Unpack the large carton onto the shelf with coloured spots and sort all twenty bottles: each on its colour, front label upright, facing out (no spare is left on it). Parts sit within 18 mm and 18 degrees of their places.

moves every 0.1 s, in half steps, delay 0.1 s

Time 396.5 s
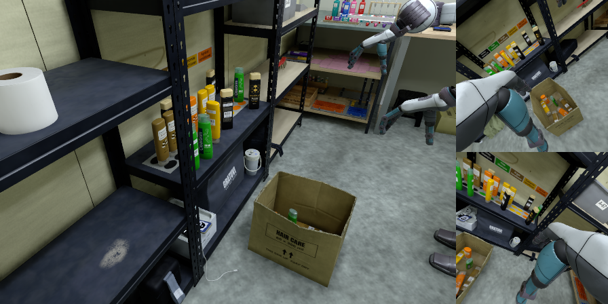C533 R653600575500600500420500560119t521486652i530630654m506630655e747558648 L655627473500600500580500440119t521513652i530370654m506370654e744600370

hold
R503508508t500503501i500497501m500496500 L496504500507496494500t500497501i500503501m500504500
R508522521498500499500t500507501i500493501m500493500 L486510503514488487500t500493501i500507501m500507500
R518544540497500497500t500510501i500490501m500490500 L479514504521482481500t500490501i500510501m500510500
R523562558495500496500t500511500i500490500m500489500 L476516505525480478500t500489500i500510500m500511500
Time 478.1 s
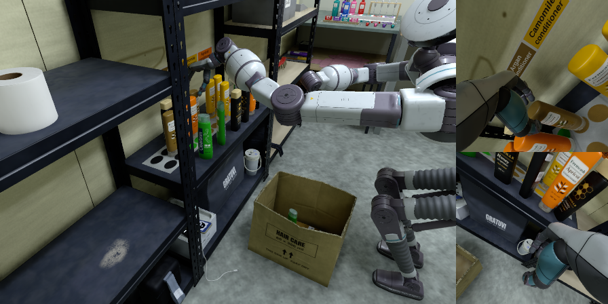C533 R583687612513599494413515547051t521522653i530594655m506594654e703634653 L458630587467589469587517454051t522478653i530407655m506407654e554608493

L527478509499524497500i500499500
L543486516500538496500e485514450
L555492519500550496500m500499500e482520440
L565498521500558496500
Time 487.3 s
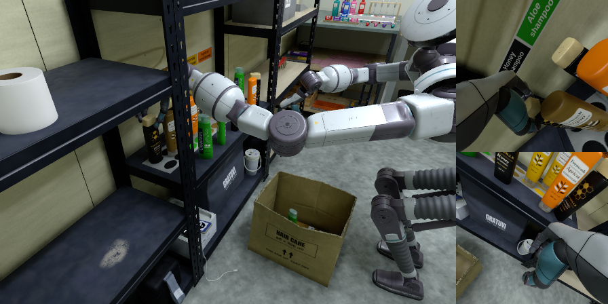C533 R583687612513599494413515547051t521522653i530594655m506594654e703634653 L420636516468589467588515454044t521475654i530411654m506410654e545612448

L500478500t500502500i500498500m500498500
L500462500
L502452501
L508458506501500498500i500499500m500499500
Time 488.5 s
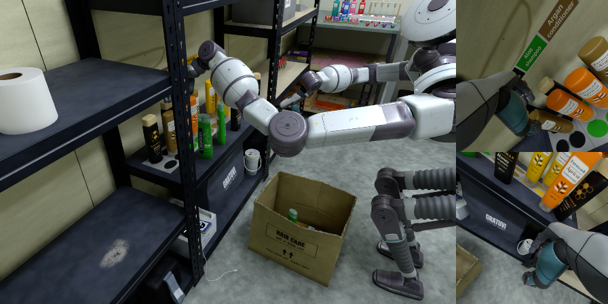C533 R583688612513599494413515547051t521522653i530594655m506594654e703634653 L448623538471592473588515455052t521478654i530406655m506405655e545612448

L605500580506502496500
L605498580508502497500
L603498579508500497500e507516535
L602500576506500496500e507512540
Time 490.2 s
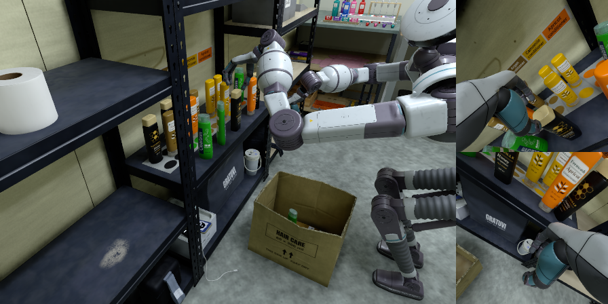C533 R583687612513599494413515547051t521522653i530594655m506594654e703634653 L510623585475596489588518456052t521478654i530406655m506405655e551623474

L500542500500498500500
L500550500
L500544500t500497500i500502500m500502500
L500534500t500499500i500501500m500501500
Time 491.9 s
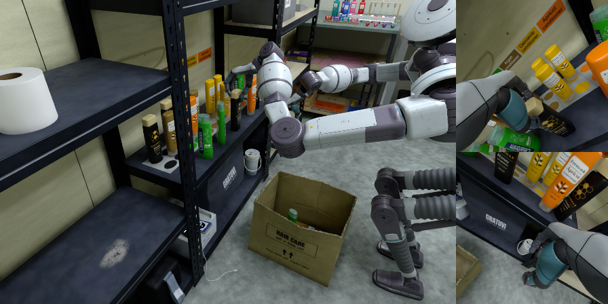C533 R583687612513599494413515547051t521522653i530594655m506594654e703634653 L510635585475596489588518456031t521467653i529416654m505416654e553630472

L481474488i500522493
L465476476502500501500
L438482458504500502500t503468489i499520494m500510497
L415484444t503469490i499519494e486488446
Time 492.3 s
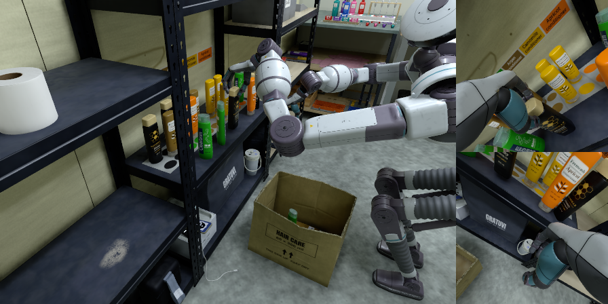C533 R583687612513599494413515547051t521522653i530594655m506594654e703634653 L506631582475596489588518456031t521468653i530417654m506416654e552628470

L398488432502502501500t503470490i500518494e485484439
L395490431500504500500t503471491i500518495m500509497e488482442
L405494433497506497500e491482450
L415496435495508496500e491482459
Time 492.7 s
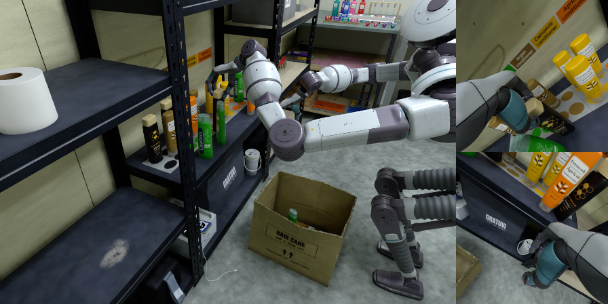C533 R583687612513599494413515547051t521522653i530594655m506594654e703634653 L486629570475596490588518455031t521468653i530417654m506416654e549625459

L424498428495506496500t503472492i499517495e493484456
L430498420495506496500t503473492e493488449
L438494410m501508497e496490437
L449494406
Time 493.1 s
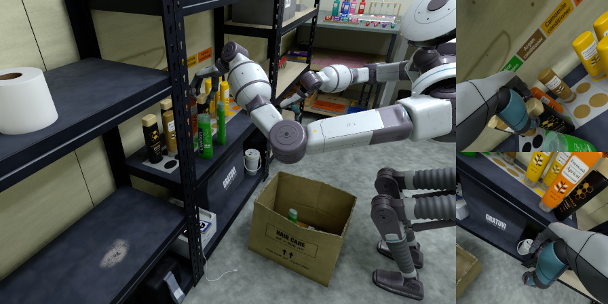C533 R583688612513599494413515547051t521522653i530594655m506594654e703634653 L470629555478597487586513451031t522468653i529417654m505416654e547621450

L458490406502500501500
L461490403504498502500
L457492397503498503500
L451494392503496503500e509496423
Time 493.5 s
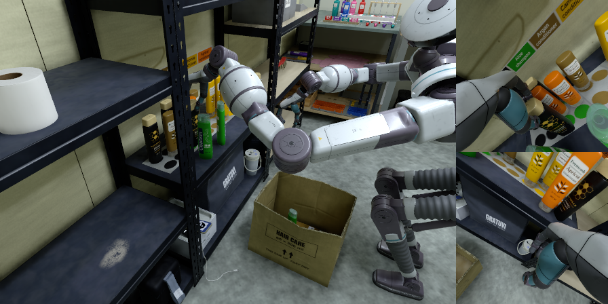C533 R583687612513599494413515547051t521522653i530594655m506594654e703634653 L460628535478597488586514450031t522468653i529417654m506416654e548621436

L444500398503496503500e509492434
L439506409e508494451
L439514430500496500500e506498476
R500502500498500499500 L441518451e501496494
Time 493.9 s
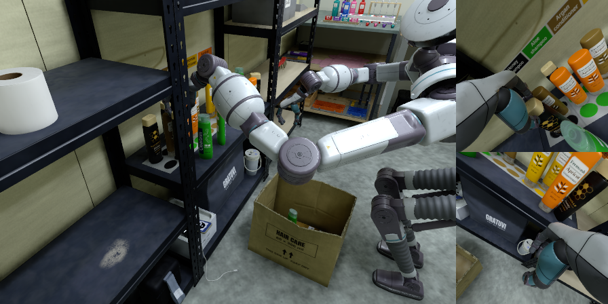C533 R583687612513599494413515547051t521522653i530594655m506594654e703634653 L448628514476596489586516452031t522468653i529417654m506416654e550621423

R500500500 L455516474e498496506
L471510487e497496507
hold
L497498501
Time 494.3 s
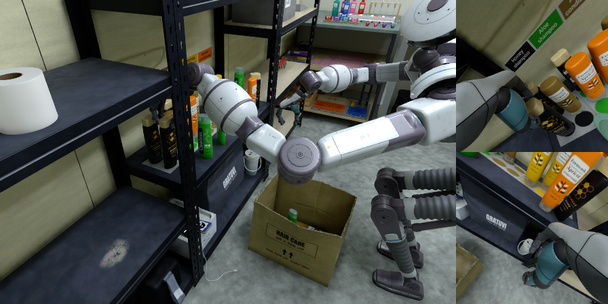C533 R583687612514599493413515547051t521522653i530594655m506594654e703634653 L439632506477597489587515454031t522468653i529417654m506416654e550620423

hold
hold
hold
L502504501498500499500
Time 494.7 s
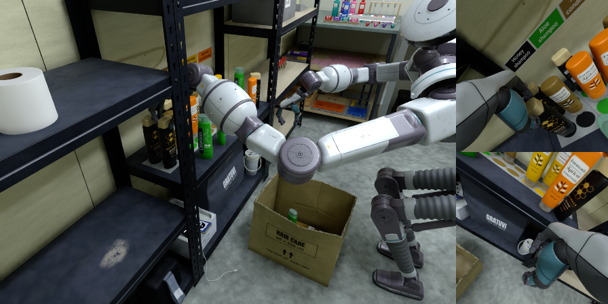C533 R583687612514599493413515547051t521522653i530594655m506594654e703634653 L438632507476597489587516454031t522468653i529417654m506416654e550620423

L500512500
L500514500
L500512500t501479494i500513496m500506498
Lt500493499i500504499m500502500
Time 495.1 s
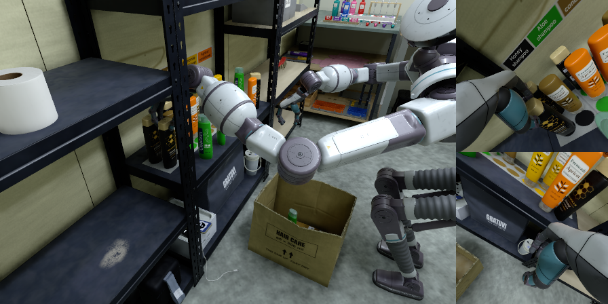C533 R583687612514599493413515547051t521522653i530594655m506594654e703634653 L438635507477597488587515454031t522468653i529417654m506416654e550621423

L503500499t500501500i500499500m500499500
hold
Li500499500
Lt501500500i500499500m500499500
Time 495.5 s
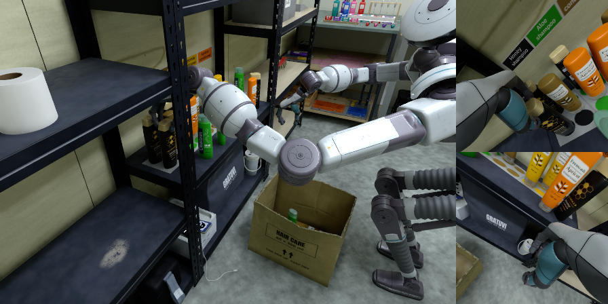C533 R583687612514599493413515547051t521522653i530594655m506594654e703634653 L438635506477596488587515454036t522470653i530414655m506415654e550621423

Lt500502500i500497500m500497500
Lt500505500i500496500m500495500
hold
Lt500502500m500499500
L500496500t500502500i500499500m500499500
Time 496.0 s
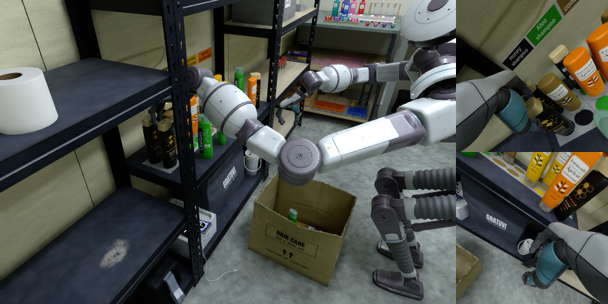C533 R583687612514599493413515547051t521522653i530594655m506594654e703634653 L438635506477597488587515454044t521474653i530410655m506410654e550621423

L500478500t500502500i500498500m500498500
L499458502t500501500m500498500
L500444504t500502500i500498500m500498500
L501446509
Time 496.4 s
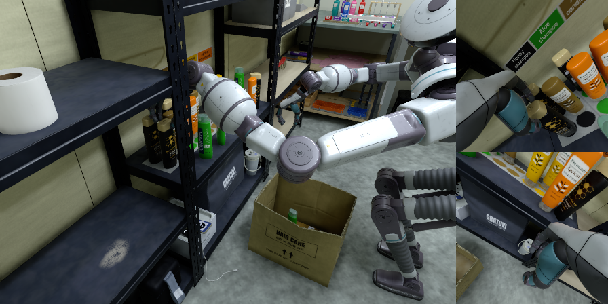C533 R583687612514599493413515547051t521522653i530594655m506594654e703634653 L438630507477597488587515454047t521476653i530408655m506408654e549619424

L500462530500502500500t500502500i500498500m500498500
L497482558499506502500
L498500582501508503500t500503500i500497500m500497500e490492554
L497506588501508503500t500501500i500499500m500499500e493494558
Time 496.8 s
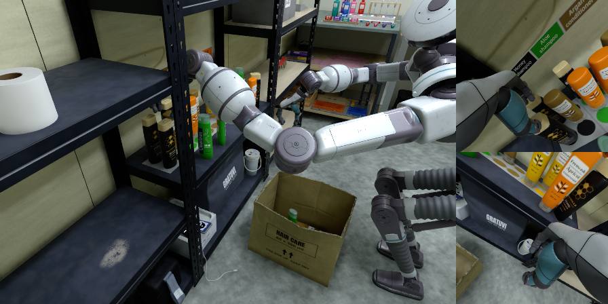C533 R583687612514599493413515547051t521522653i530594655m506594654e703634653 L438623515476596489586516451051t521478653i530406655m506406654e547616430

L501506570501506503500t500502500i500498500m500498500e496496546
L503498543501504503500
L502496516
hold
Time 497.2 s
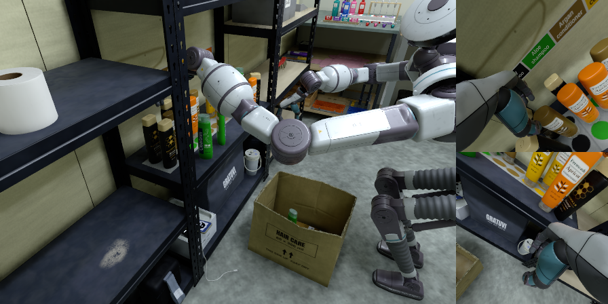C533 R583687612514599493413515547051t521522653i530594655m506594654e703634653 L438624527474596490584517448055t521479653i530404655m506404654e546614439

hold
hold
L500522500
L500542500500502500500
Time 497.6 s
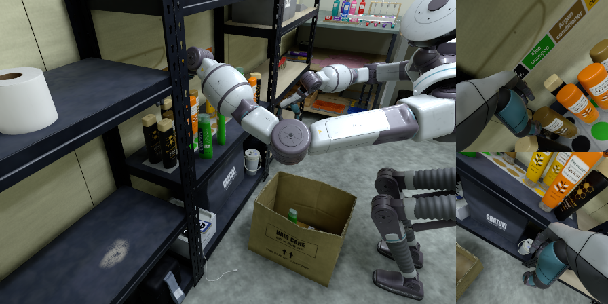C533 R583687612514599493413515547051t521522653i530594655m506594654e703634653 L438624528474596490584518448055t521480653i530404655m506404654e546614440

L498554499
L498544499t500498500i500502500m500502500
L500534500t500496500i500505500m500505500
L502524501t501492499m500502499
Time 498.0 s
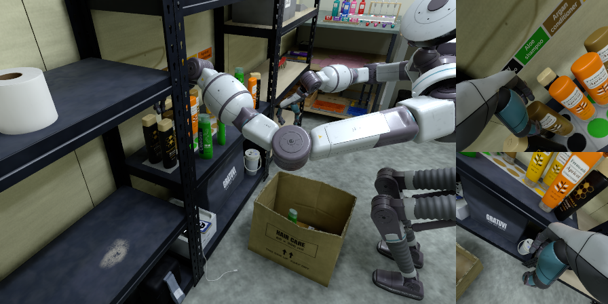C533 R583687612514599493413515547051t521522653i530594655m506594654e703634653 L438634528474596491583517447054t521479653i530405655m506405654e547619439

L500514500t500499500i500501500m500501500
L500506500t500498500i500502500m500503500
Lt500496501i500505500m500506501
Lt500492500m500509500
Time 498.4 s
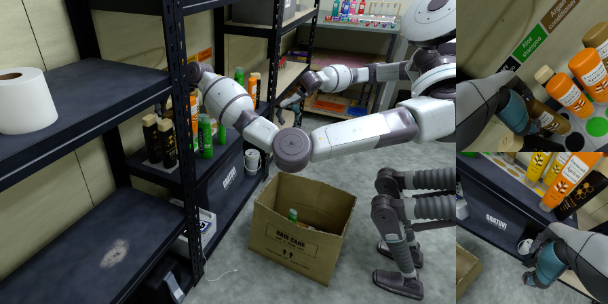C533 R583687612514599493413515547051t521522653i530594655m506594654e703634653 L438636528474596491583517447046t522475653i530409655m506409654e548621438

Lt500496500i500505500m500505500
Lt500499500i500502500m500505500
Lt500490498i500507499m500502499
Lt502476494i500514496m500506498
Lt503464488i500521493m501509496
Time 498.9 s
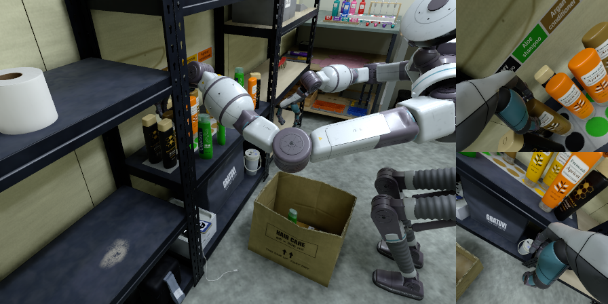C533 R583687612514599493413515547051t521522653i530594655m506594654e703634653 L438636528474596491583517447036t522471654i530414655m506415655e548621438

L500498500t503467489
L502486501t504467489i499522493m501511496
L506474501i499521494
L524466504498498499500t504469490i499520494m500510497
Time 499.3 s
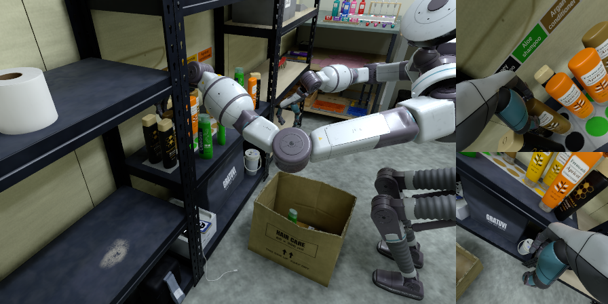C533 R583687612514599493413515547051t521522653i530594655m506594654e703634653 L438636528474596490583517447033t521468653i530415654m506416654e548621438

L547464507495496496500t503470491i500519495
L572464520492496494500t503472491i500518495m500509497e498486495
L586464533492496492500t503474493i500517496m500508498e497486503
L589468551492496492500t503475493i499516496e497492523
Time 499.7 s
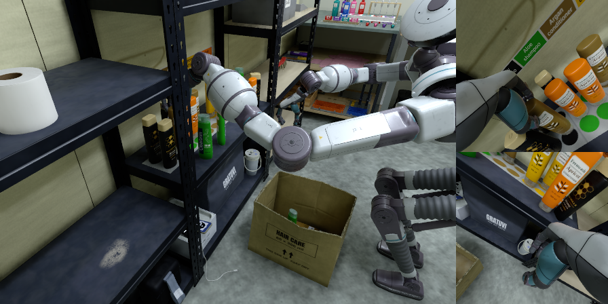C533 R583687612514599493413515547051t521522653i530594655m506594654e703634653 L447629529476596487585514449033t521468653i530415654m506416654e547619437

L582472568t503476494i499515496m500507498e495492541
L571478593500498496500t502478494e496490561
L562484609502498494500t502479495i500514497e497490579
L550494622504498495500t502480495i500513497m500506498e501494594
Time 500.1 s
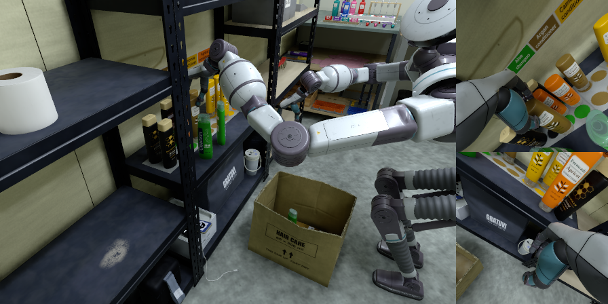C533 R583687612514599493413515547051t521522653i530594655m506594654e703634653 L463624542480597485586510450033t522469653i530415655m506416654e547617444

L539498623507498499500e505494596
L527502614506500501500t502480495e509494586
L522508607506500501500i500512497m501505498e511494585
L515514613t502481495e516492594
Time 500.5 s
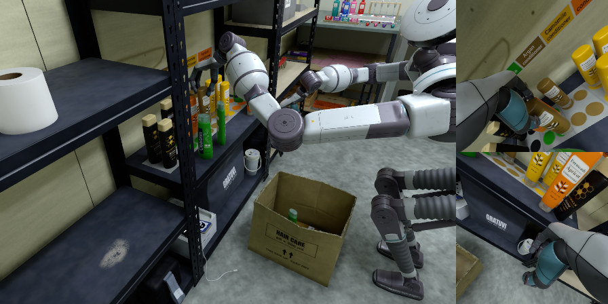C533 R583687612514599493413515547051t521522653i530594655m506594654e703634653 L472624567482598488587510452033t522469653i530415655m505416654e547616463

L511518622504500502500e521486603
L502524616e526484602
L490526600500498504500t502479494i499513496m500506498e528480592
L476524572499496506500t502478494i499514496
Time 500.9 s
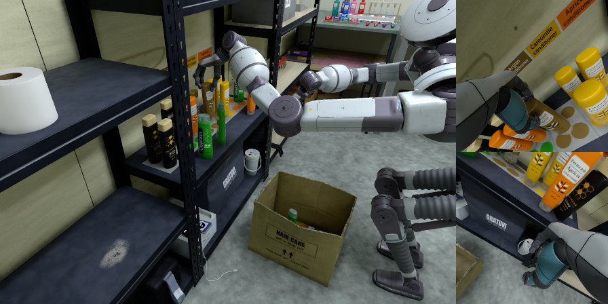C533 R583688612514599493413515547051t521522653i530594655m506594654e703634653 L474628591482598490587511452034t522469653i530415655m506416654e551613484

L467520551501498509500m500507498
L467514527501498509500t502476493i499515496
L476508511499500508500t502475493i499516496
L487502501
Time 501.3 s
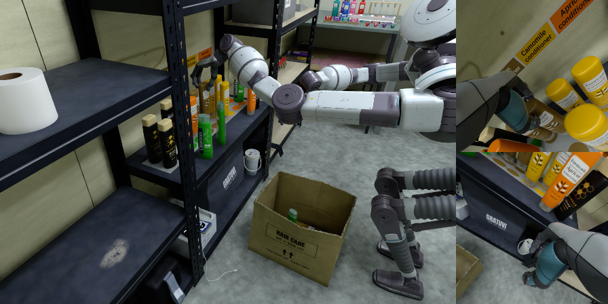C533 R583688612514599493413515547051t521522653i530594655m506594654e703634653 L468633603479597489588514454033t522469653i530415654m506416654e556609498

hold
hold
hold
L500506500502500501500t502476493i500515496
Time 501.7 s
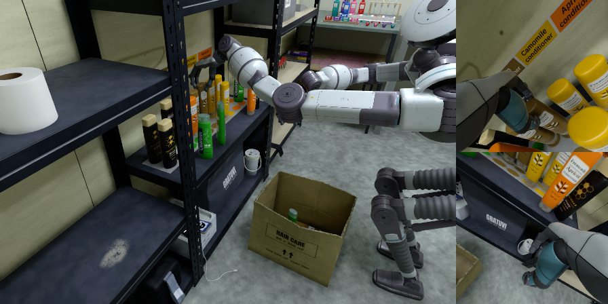C533 R583687612514599493413515547051t521522653i530594655m506594654e703634653 L466633603476596488587516454033t522469653i529415654m506416654e556609499

L500514500
L501516498
L500512500t501482495i500511497m500505498
L500504500t500494499i500504499m500502499
